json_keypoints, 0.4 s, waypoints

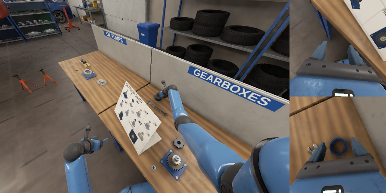R 799 -258 48, 57 25 -78, 39 -92 0, 80. L 430 219 84, 54 -19 -82, -33 -94 0, 68. Base. Camera 110 -13 755, 69 -11 -71, -16 -99 0
{"right": {"points": [729.9, -287.6, 141.7, 779.4, -211.8, 48.4, 818.4, -303.8, 47.9]}, "left": {"points": [364.5, 241.9, 181.8, 414.9, 177.8, 83.5, 444.2, 260.3, 83.7]}, "base": [0.0, 0.0, 0.000]}

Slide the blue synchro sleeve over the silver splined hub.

{"right": {"points": [729.8, -287.6, 115.6, 779.4, -211.8, 22.4, 818.4, -303.8, 21.9]}, "left": {"points": [364.5, 242.6, 182.1, 414.4, 177.9, 83.9, 444.0, 260.3, 83.8]}, "base": [0.1, -0.1, 0.000]}
